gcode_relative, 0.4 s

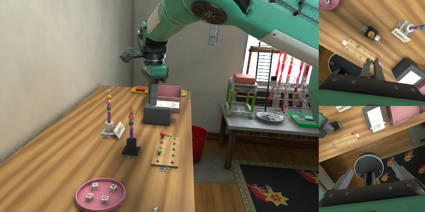R 479 -139 351, 0 0 -100, 0 -100 0, 110. L 635 45 165, 0 -1 -100, 57 -82 1, 11. Base. Camera 413 770 414, 25 -91 -33, -96 -28 5

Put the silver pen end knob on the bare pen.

T2 G91 G1 X40.3 Y42.2 Z27.0 A0.1 B0.1 C13.4 S0.0
